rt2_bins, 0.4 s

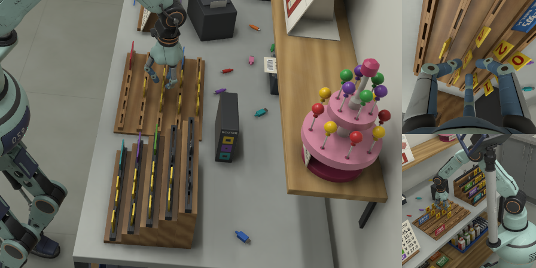R 395 289 910, 0 0 -100, 96 30 0, 30, tips 0 -24 146, 19 12 146, -20 12 147. Base. Camera 804 -989 2132, -14 67 -73, 94 32 11

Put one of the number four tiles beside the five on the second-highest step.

0 127 128 123 128 128 126 210 128 131 128 125 126 128 131 126 128 128 128 128
